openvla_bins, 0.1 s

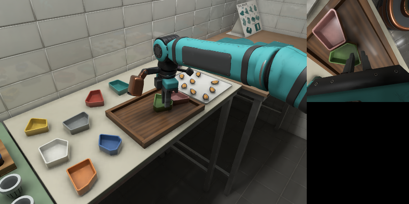R 50 2 851, 0 83 56, 32 54 -78, 20. Camera 539, 0 -82 -57

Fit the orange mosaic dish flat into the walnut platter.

122 128 118 128 133 131 46
